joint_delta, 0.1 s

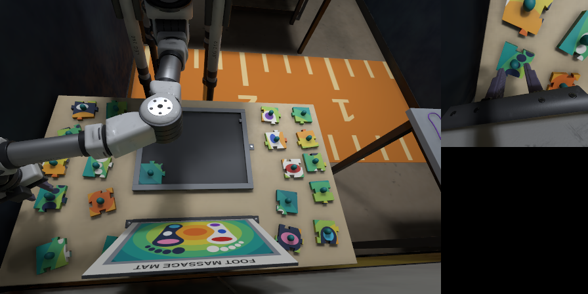R joints -6 96 89 83 84 92 69, 711 -344 60, 0 0 -100, -55 84 0, 36. Torso joints 553. Base. Camera 880 69 711, -43 13 -89, 5 99 12

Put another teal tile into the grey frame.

R496482512502513482503491 B500500500
